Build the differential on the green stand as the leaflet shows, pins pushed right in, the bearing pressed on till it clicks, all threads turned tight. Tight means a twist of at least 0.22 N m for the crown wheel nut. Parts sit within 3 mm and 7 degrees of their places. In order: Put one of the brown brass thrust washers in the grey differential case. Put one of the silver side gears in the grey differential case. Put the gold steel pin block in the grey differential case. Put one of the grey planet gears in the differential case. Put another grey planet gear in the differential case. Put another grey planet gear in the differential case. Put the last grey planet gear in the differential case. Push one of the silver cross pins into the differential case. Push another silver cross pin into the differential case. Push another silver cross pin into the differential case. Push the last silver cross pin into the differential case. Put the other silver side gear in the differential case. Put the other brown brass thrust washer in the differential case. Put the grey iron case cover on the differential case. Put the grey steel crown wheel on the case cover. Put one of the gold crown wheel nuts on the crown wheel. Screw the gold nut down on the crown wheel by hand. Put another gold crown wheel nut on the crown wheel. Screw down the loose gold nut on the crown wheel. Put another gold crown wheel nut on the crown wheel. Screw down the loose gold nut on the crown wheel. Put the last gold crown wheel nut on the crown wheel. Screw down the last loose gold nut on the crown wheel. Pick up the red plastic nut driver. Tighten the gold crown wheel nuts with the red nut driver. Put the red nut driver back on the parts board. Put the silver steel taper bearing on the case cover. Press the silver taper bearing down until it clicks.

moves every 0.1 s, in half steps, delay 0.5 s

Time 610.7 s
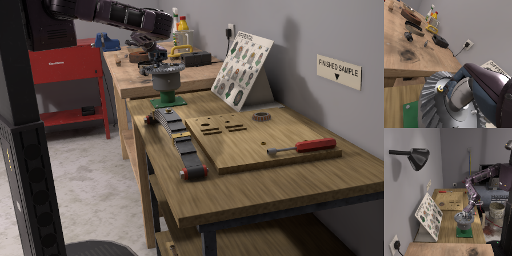C518 R457587747503597523553479582000t517537568i514541605m505537563r492534556l481532551e468537656

R501484526i500501501
R519490531
R519506522
R512518506
R506516490
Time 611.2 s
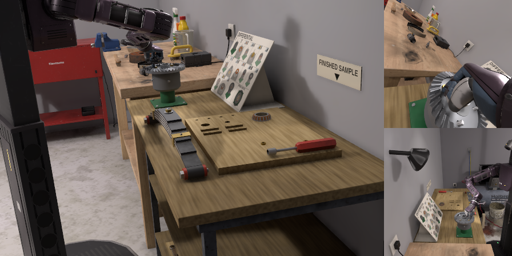C518 R452585747502597523553479582000t517537567i515539604m505537563r492534556l481532551e468536657

R507506483
R506500480i499501500
R499500476i499501500
R490500478e507496488
R477498484
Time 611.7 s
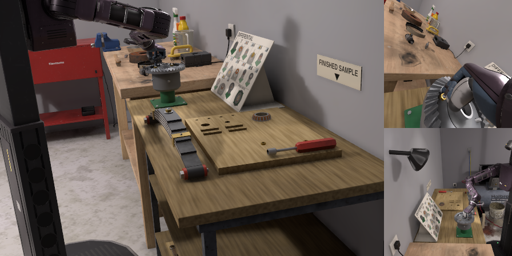C518 R456587751502597523553479582000t517537567i515540604m505537563r492534556l481532551e467537659

R472498498
R471498509
R471490514
R474480515i500499500
R497474517
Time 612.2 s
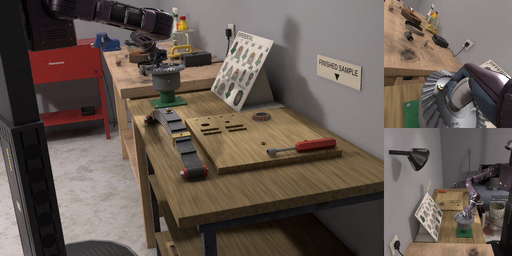C518 R456587746503597523553479582000t517537568i514541605m505537563r492534556l481532551e469537655

R518474520i500498499
R526488512i500497499
R519496502i500499500
hold
hold
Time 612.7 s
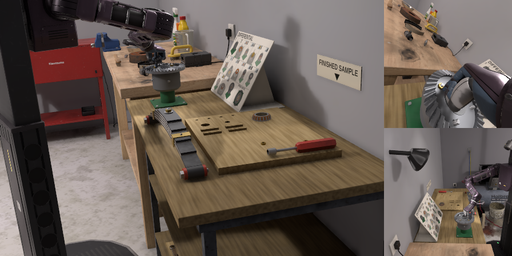C518 R455585747503597523554479582000t517537568i514542605m505537563r492534556l481532551e469536657

hold
hold
hold
hold
hold
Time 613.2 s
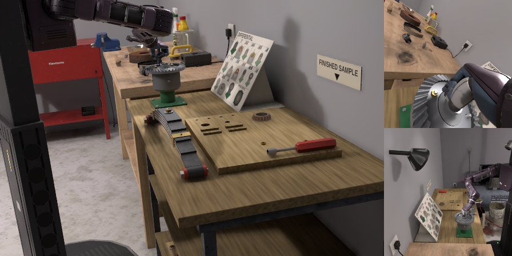C518 R459583748502597523553479582000t517537568i514540604m505537563r492534556l481532551e469534656

R488500508
R480502514
R477504518
R479506517e490500520
R489514510
R500520500
R506516488
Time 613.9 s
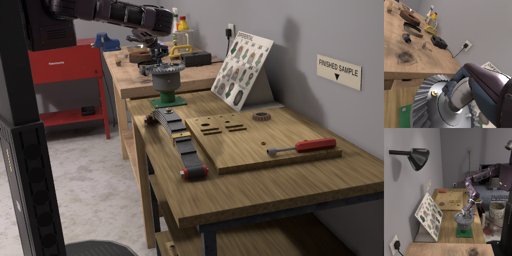C518 R458583749502597523553479582000t517537568i515540604m505537563r492534556l481532551e469534656

R509506482
R505500478
R498498477
R488498479
R478498486
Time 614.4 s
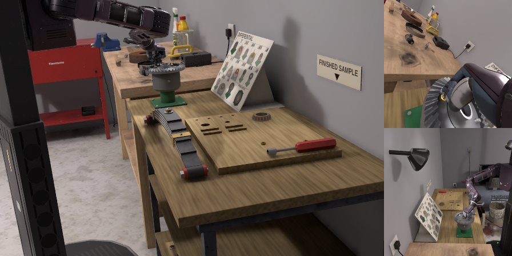C518 R455587751502597523553479582000t517537568i515540604m505537563r492534556l481532551e467536659

R472500498i501496499
R469498508
R471490514i501495498
R475482517i501494498
R498476519e506480504
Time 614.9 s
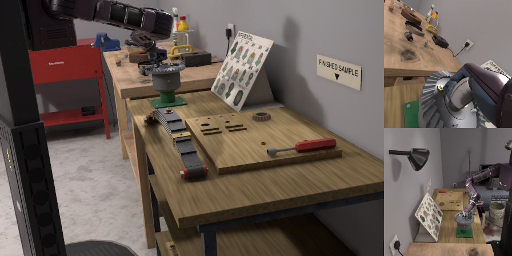C518 R456587746503597523553479582000t517537568i514544606m505537563r492534556l481532551e469537655

R520476519i501492497e510476497
R523484511501498502500i501495498e508484494
R516494501i500501500e505492493
Ri500502501
hold
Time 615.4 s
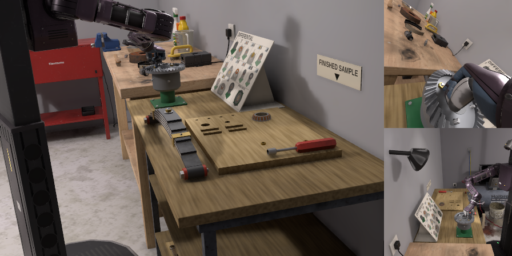C518 R455586745504597522555479581000t517537568i514543606m505537563r492534556l481532551e468537656

hold
Ri499501501
hold
hold
hold
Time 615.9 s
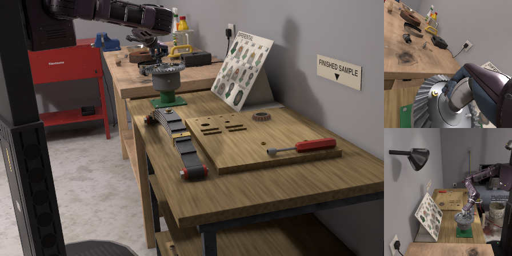C518 R459583748502597523553480582000t517537568i515539604m505537563r492534556l481532551e470533656

hold
Rt500500502i499504501
Rt499498515i498516504
Rt497484532i497533503
Rt496464535i497544500
Rt497455522i500538496l501501499
Rt498468508
Rt499482499i501511497
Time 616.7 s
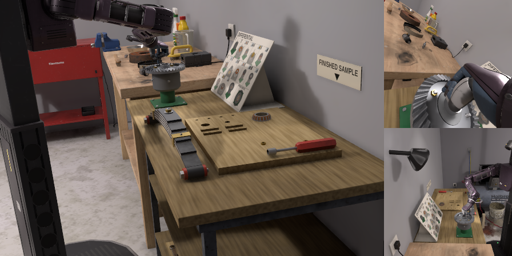C518 R458583748502597523553480582000t517537568i515540604m505537563r492534556l481532551e470533656

Rt499493498
Rt500496499
hold
hold
R507488488t500504501i500498501
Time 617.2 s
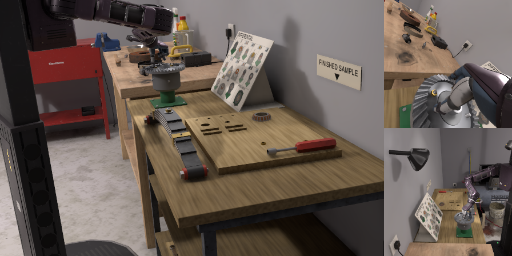C518 R458583748502597523553480582054t513494605i513585605m505537563r492534556l482533550e470533656

R520476468498502501500t500509499i500491498
R538466444496504500500t500512496i500488494
R550464425494506501500t500514489i500488489e531460430
R558474412494506501500t500512488i500490488
R564486407494506501500t500512490i500490492
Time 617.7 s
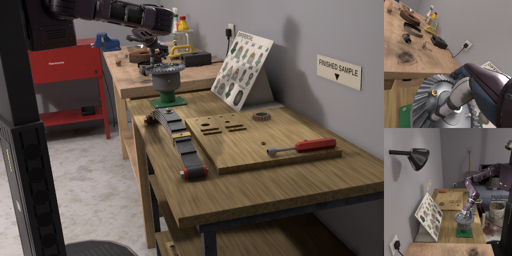C518 R459582747502597523553480582060t513490603i513587604m505537563r492534556l482533550e470533655

R565496404494506501500t501511495i501490496
R567498404494506501500t501510498i501490499e508474405
R567500404492506502500t501505500i501495500
R564498407492506502500t500502500i501496500
R565498404492506502500i500498500
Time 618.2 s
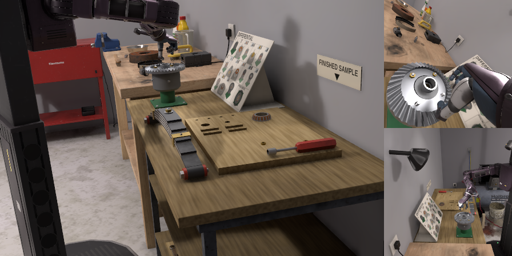C518 R471576730502598519557483580033t513508594i513570594m505537563r492534556l482533550e476526641

R565500404494506501500
R567500404494506501500t500503500e482478426
R567500404494506501500t500502499i500497499m500500499r500500499e481474432
R567498404494506501500t500502500i500499500r500499500
R565498404492506502500t500502499i500497499r500500499
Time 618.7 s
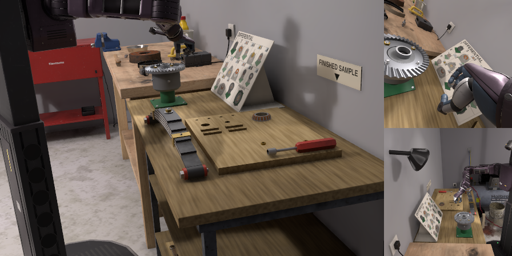C518 R490576703502599513562489578017t514518591i514559592m505537563r492534556l482533550e477520613

R567498404492508502500t500501500i500501500r500500501
R567500404494508501500m500500501
R564510407494506501500
R561524411494506501500
R554552423494504501500e495510494
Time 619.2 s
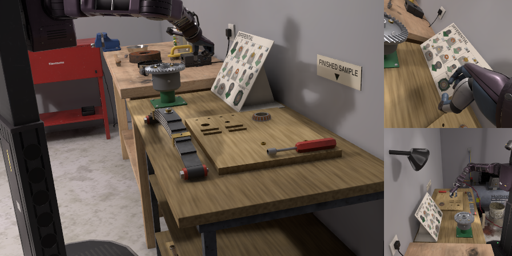C518 R508576677501600507566494575014t514521590i514557591m505537562r492534555l482533550e471515595

R542578440496504500500e505520511
R530594457496502500500
R522592467496502500500
R514572478
R509548487499502498500
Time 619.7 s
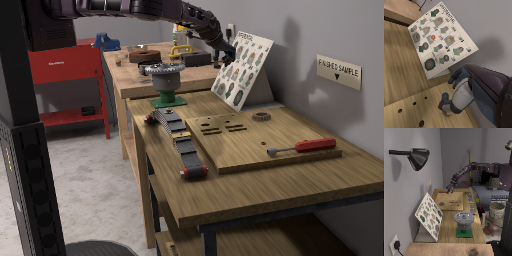C518 R525581654500600503570498571013t514521590i514558591m505536563r492534556l482533550e468516588

R502524495
hold
hold
hold
hold
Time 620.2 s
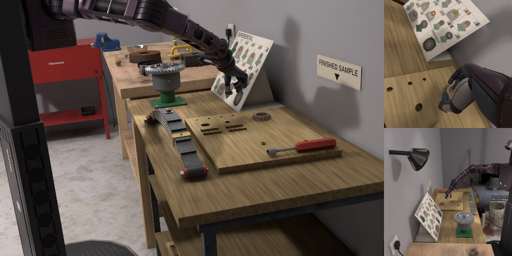C518 R531600646499600500571500570013t514521590i514558591m505536563r492534556l482533550e469523593

hold
R497498504
hold
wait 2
B500497498
B499489493
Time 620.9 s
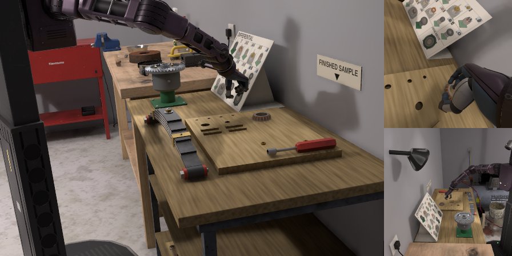C518 R531602645500600500571500570013t514521590i514558591m505536563r492534556l482533550e470524594

B499477487
B498465480
B497456474
B496451470
B496448469
B496449470
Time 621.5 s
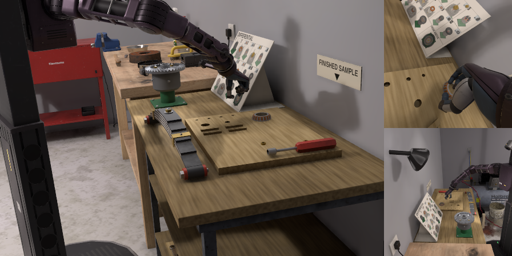C518 R532602642500600500572500569013t514521590i514558591m505536563r492534556l482533550e470524592

B496453473
B497461477
B498471483
B499483489
hold
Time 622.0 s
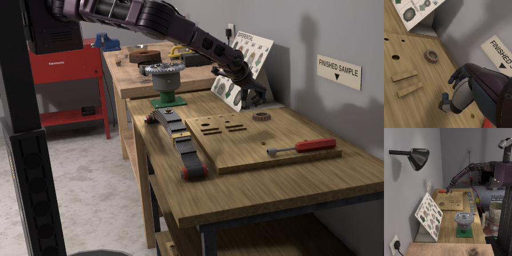C518 R543602599500600500579500561013t514521590i514558591m505536563r492534556l482533550e475524555

hold
hold
hold
hold
hold
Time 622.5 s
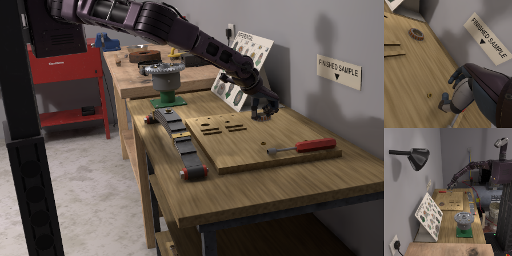C518 R546603577500600501583500556013t514521590i514558591m505536563r492534556l482533550e476524538

R498498501
hold
hold
hold
R496510502
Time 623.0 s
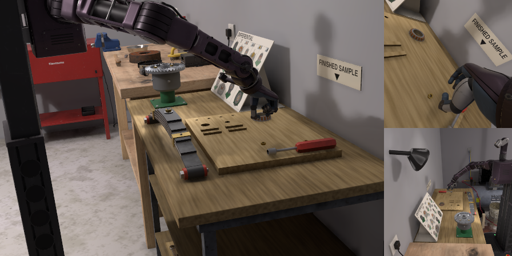C518 R545602578500600500582500557013t514521590i514558591m505536563r492534556l482533550e476524538

R495522503
R495534504
R495540504
R495536504
R495526504
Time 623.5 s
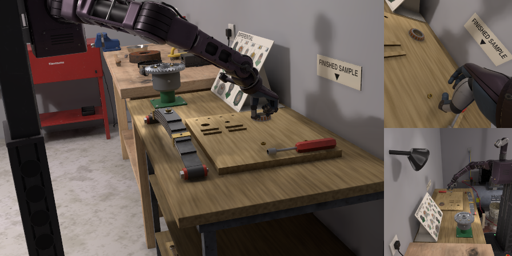C518 R545603578500600500583500556013t514521590i514558591m505536563r492534556l482533550e476525539

hold
R497502504
R496498502
hold
hold
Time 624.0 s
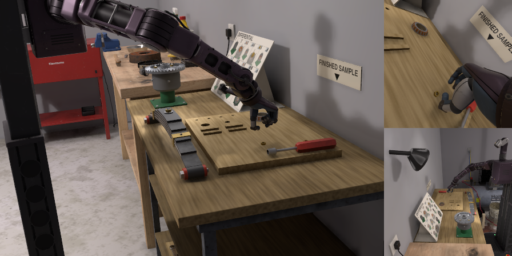C518 R545612579500600500583500557013t514521590i514558591m505536563r492534556l482533550e477530542

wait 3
R498512501500506500500
R500528500499512498500
R500534500499514498500
R498530501500510500500
R498526501500506500500
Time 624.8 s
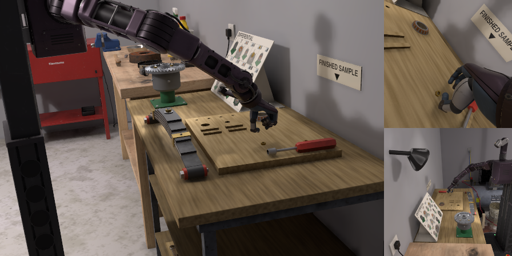C518 R545612579500600500583500556013t514521590i514558591m505536563r492534556l482533550e477531542

R498522501
R496520502
R496516502
R496508502
R498502501
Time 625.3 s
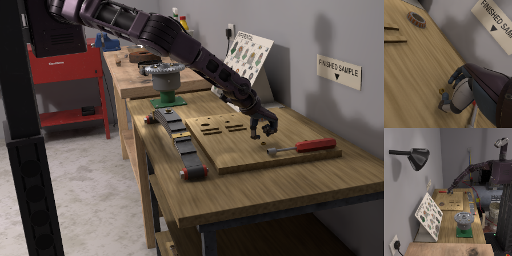C518 R545619579500600500587500549013t514521590i514558591m505536563r492534556l482533550e478534546

Ri500500501
Rt501505500i500496501
hold
hold
Ri500496500
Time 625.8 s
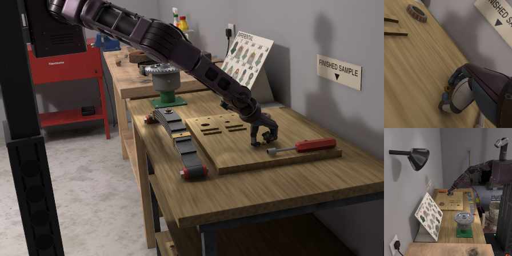C518 R545623579500600500587499549013t514521590i514558591m505536563r492534556l482533550e478537547

Ri501496500
Rt500501500i501496500
Rt499496501i500496501
Ri500496501
Rt500500499i500499500m500500499r500500499
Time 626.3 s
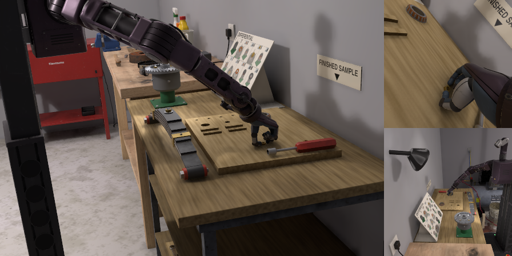C518 R546623579501600500587499549007t515526590i515554591m505536563r492534556l482533550e478538547

Rt501505498i501497498m500500498r500500498l500500499
Rt501507498m500500497r500500497l500500498
R496492502i500497499
R496484502m500500497r500500498l501500498
R497480504i500496498m500500497r500500498l501500498
